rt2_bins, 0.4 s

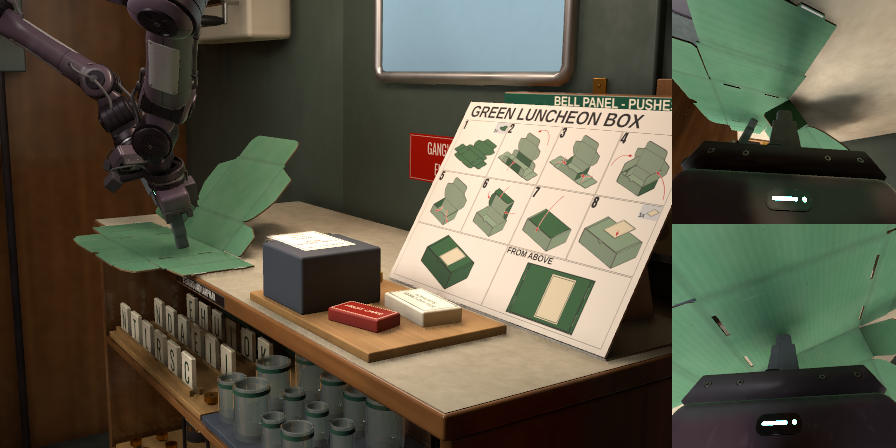R 452 -24 867, 29 27 -92, 12 94 32, 0. L 481 166 913, 17 -62 -77, 96 29 -2, 0. Base. Camera -56 -1397 1161, 51 84 -18, 86 -52 0

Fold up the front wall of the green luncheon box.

0 128 128 128 128 128 128 254 95 153 126 162 63 74 172 128 128 128
